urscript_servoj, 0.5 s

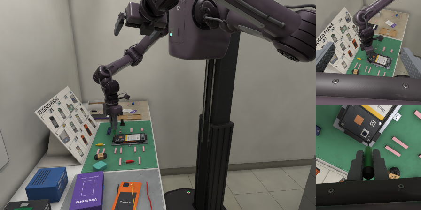R joints 39 28 -65 82 -78 -42 103, 419 -111 103, 0 0 -100, -44 90 0, 14. L joints -23 71 49 136 -63 43 -119, 352 174 557, 15 -88 -45, -99 -11 -13, 110. Torso joints 934. Base. Camera 504 862 562, -30 -89 -34, -95 32 0
servoj([0.6813, 0.4855, -1.1322, 1.4337, -1.3555, -0.7336, 1.8051]) # right
rq_move(223) # right
servoj([-0.4101, 1.2416, 0.8635, 2.3668, -1.0955, 0.7591, -2.0837]) # left
rq_move(0) # left
set_torso([0.934])
set_base([0.000, 0.000, 0.0000])

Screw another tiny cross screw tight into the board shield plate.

servoj([0.7617, 0.5001, -1.2306, 1.4591, -1.3568, -0.6710, 2.1894]) # right
rq_move(255) # right
servoj([-0.4102, 1.2406, 0.8648, 2.3667, -1.0971, 0.7601, -2.0839]) # left
